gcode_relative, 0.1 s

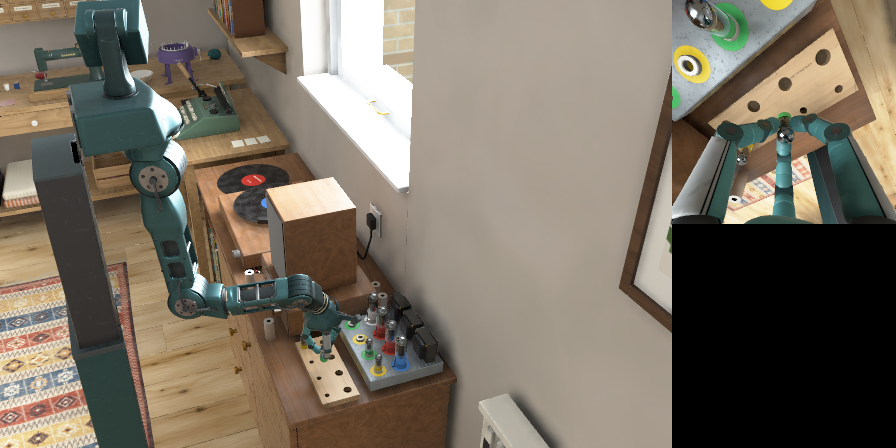R 424 -76 78, 0 0 -100, -93 -37 0, 13, tips 0 -14 152, 14 8 152, -13 7 152. Base. Camera -38 -1359 1295, 31 79 -52, 92 -38 -2

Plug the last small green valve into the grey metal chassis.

G91 G1 X17.0 Y15.9 Z5.3 A-0.1 B0.1 C2.5 S23.3
